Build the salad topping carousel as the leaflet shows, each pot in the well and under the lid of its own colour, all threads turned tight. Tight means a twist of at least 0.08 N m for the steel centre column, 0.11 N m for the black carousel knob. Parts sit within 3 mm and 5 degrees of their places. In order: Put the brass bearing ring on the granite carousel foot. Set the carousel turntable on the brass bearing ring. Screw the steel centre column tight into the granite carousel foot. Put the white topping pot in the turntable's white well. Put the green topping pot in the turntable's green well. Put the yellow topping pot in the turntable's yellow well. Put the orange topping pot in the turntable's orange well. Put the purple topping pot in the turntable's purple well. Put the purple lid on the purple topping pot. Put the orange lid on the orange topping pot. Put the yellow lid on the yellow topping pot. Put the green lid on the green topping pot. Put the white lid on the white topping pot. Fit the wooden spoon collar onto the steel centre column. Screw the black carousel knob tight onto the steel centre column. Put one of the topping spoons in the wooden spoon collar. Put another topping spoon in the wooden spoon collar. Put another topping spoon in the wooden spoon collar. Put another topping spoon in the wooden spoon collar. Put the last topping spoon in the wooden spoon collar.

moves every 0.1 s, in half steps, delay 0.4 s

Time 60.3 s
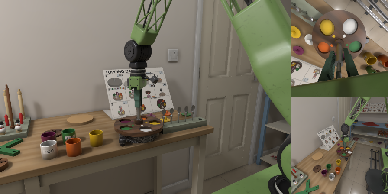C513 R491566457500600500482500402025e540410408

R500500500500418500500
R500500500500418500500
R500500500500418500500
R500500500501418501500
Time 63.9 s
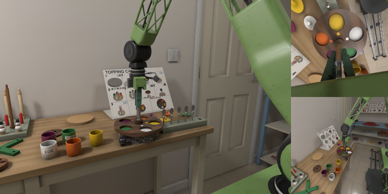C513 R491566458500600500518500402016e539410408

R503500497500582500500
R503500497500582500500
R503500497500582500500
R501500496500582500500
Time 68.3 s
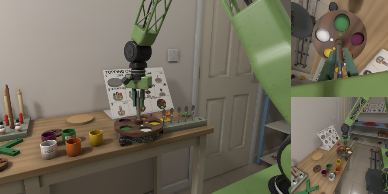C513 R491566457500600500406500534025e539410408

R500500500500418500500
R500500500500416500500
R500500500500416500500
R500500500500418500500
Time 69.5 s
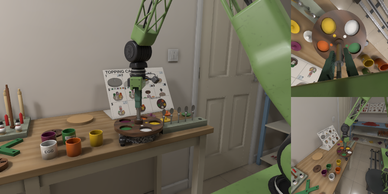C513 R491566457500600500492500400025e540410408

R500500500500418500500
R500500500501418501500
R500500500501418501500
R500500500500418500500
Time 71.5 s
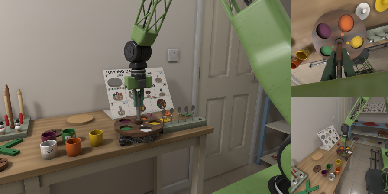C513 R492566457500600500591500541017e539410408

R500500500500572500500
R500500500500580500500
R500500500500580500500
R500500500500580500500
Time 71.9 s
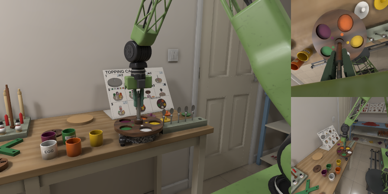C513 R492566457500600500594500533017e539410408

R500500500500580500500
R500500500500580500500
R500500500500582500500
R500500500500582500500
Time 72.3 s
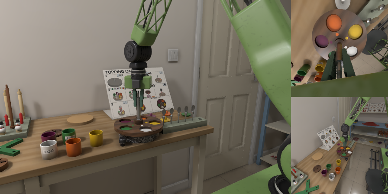C513 R491566457500600500597500475017e539410408

R501500499500580500500
R501500499499580499500
R501500499499582499500
R501500499499582499500
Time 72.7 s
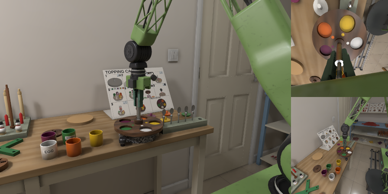C513 R491566457499600500565500424017e539410408

R501500499499580499500
R503500497499580499500
R503500497499580499500
R503500497499582499500
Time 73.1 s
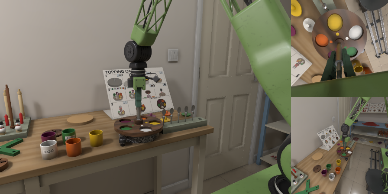C513 R491566458499600500511500401017e539410408

R503500497499582499500
R503500497499582499500
R500500497499582499500
R499500499500582500500
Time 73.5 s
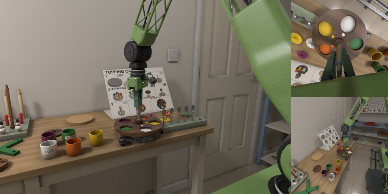C513 R491567458500600500454500411017e539410408

R499500499500584500500
R500500500500584500500
R500500500500584500500
R500500500500582500500
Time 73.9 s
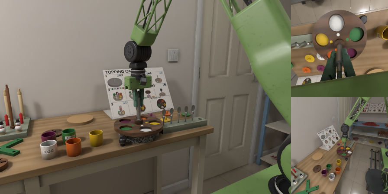C513 R492567458500600500412500452017e539410408

R500500500500584500500
R500500500500580500500
R500500500501554499500
hold
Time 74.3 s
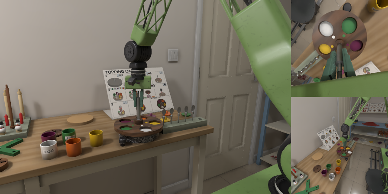C513 R492567457500600499401500511017e539410409

R500500500500506500500
hold
hold
R501500501500502500510
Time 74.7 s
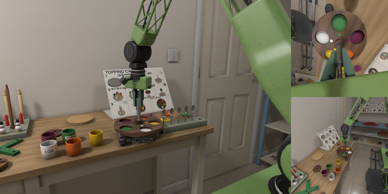C513 R491567457500600500415500553017e539410408

R501500501500502500508
hold
hold
hold
hold
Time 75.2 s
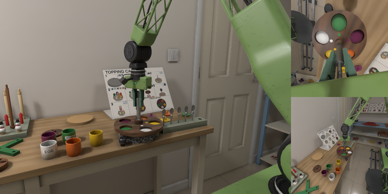C513 R492567458500600500416500554026e539410408

R500482500
R500462500
R501442499
R500434500
R500432500
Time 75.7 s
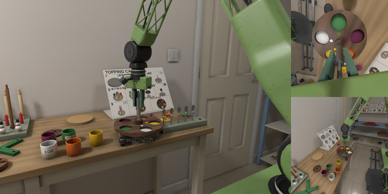C513 R492566458500600500416500554025e539410408

R500438500
R500452500
R500466500
R499482501
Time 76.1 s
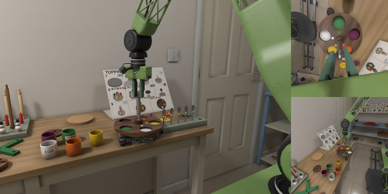C513 R492554458500600500416500554025e545406403

R500494500
hold
hold
B500500504
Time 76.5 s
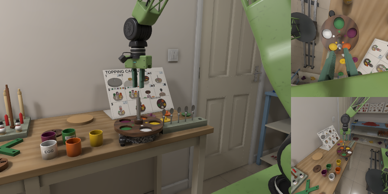C513 R492544458500600500416500554025e550402397

B500500515
B500500531
R499500499 B500500546
B500500558
B500500566
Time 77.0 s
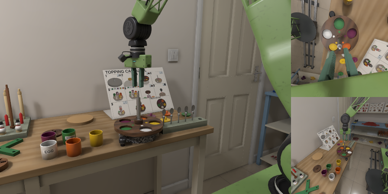C513 R491544457500600500415500553025e551402397

B500500570
B500500570
B500500565
B500500557
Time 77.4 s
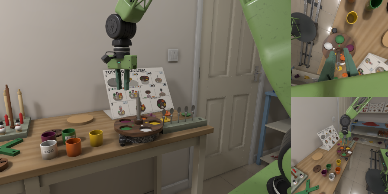C513 R474544439500600500409500541025e543402389

B500500544
B500500529
B500500513
hold
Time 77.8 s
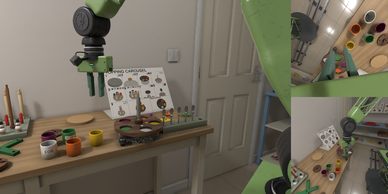C513 R456544410500600500402500522025e533402375

hold
hold
hold
R479514505500500500540
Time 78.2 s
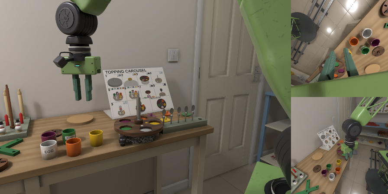C513 R451544399500600500401500514025e530402368

R456530511500500500540
R434546518500502500540
R421552519500502500533
R411560521500502500500
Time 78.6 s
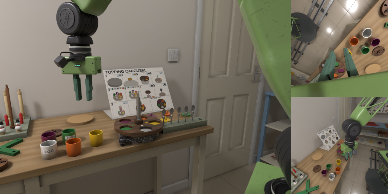C513 R451544399500600500401500514025e530402369

R410564523
R411564521
R414566521501502501500
R428576518
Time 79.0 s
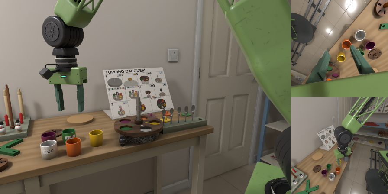C513 R436554403500600500401501515066e516409373

R449578513
R472568507
R489550503
R497526500
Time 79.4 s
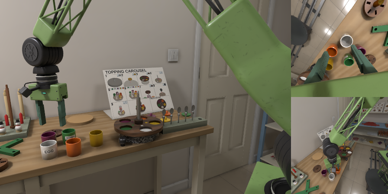C513 R417568407501600500401501517066e497422379

hold
R500500500
hold
hold
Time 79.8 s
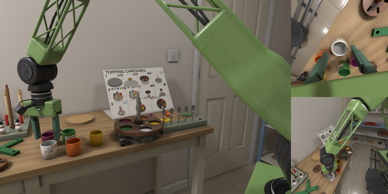C513 R412581409501600500401501517066e485432382

hold
R500512500500506500500
R501526501499510501500
R501536501500508500500
R501538501500504500500
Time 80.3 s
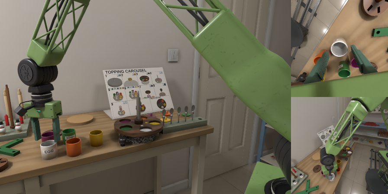C513 R412582409500600500401500517066e485432383

R500534500
R501524501
R500512500
hold
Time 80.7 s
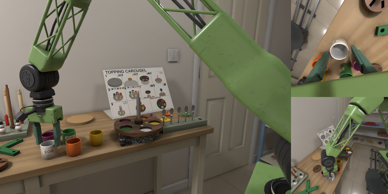C513 R412587409500600500402500522066e482435384

hold
R501498499500500500460
R500500500500500500460
R500500500500500500460
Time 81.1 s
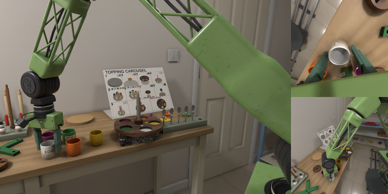C513 R412592409500600500402500522066e480438385

R500500500500500500460
R500500500500500500490
R500500500500500500490
R500500500500500500490
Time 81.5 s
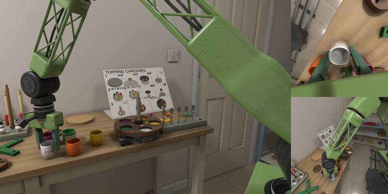C513 R412592409500600500402500522052e480437385

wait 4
R500476500
R503450500
R511422502
R524414509500498500500
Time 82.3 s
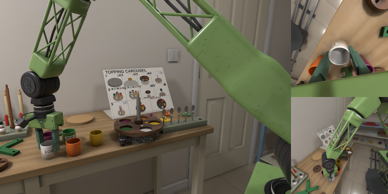C513 R412592409500600500402500522052e480437385

R553432520500496500500
R579460530499494499500
R594482537499490499500
R600492537500490500500
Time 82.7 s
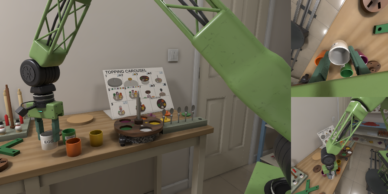C513 R414580409500600500402500522052e485432383

R603496537501490499500
R603496537501490499500
R603496537500490500500
R603496537499490499500
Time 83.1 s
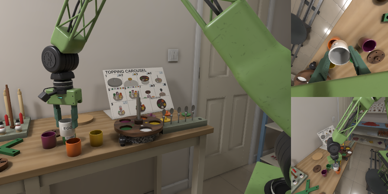C513 R431572416499600499401499516052e499422385

R602496538500490497500
R603496537501492499500
R603496537501492499500
R603496537499490499500
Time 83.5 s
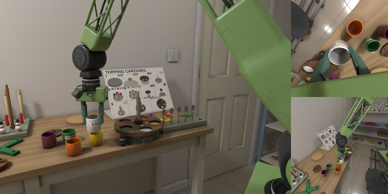C513 R453571424499600500400499509052e511416389

R600496537499490499500
R600496537501490499500
R594500534501490499500
R584506530501492499500
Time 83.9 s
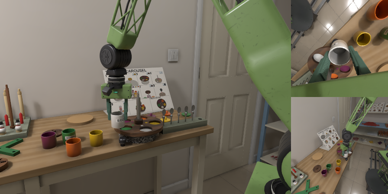C513 R475571432500600500400500502052e524411394

R551520518
R517530505
R500524500
R499508501
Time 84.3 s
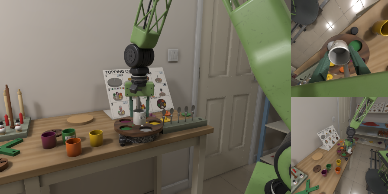C513 R496571439500600500400500495052e536407398

R500500500
hold
hold
hold
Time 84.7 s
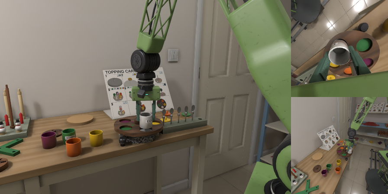C513 R500575441500600500400500494052e536409403

R499512501
R499522501
R499526501
R500522500500500500514
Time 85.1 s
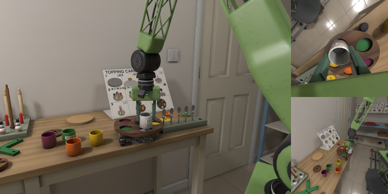C513 R500575441500600500400500494052e536409403

R500514500
hold
hold
hold
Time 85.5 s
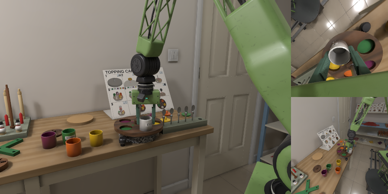C513 R500579441500600500400500494052e534411406

hold
hold
R500478500
R500452500
R496424499
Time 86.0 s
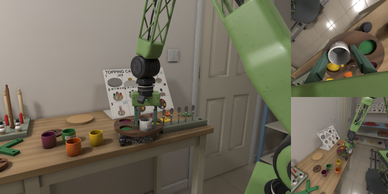C513 R500581441500600500400500494066e532412407

R489410500
R480402498500504500500
R466408498499506501500
R439444498499510501500
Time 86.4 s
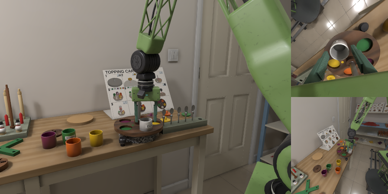C513 R500574441500600500400500494066e536409403

R415484497500512500500
R402520496499514499500
R402536496500516500500
R402542496500516500500
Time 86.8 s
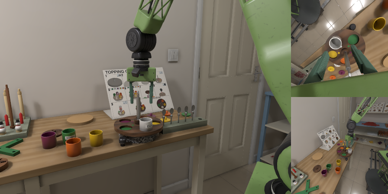C513 R494554441499600500400499497066e546401391

R401544495500514500500
R401544497499514501500
R402542496500516503500
R402542496501516501500
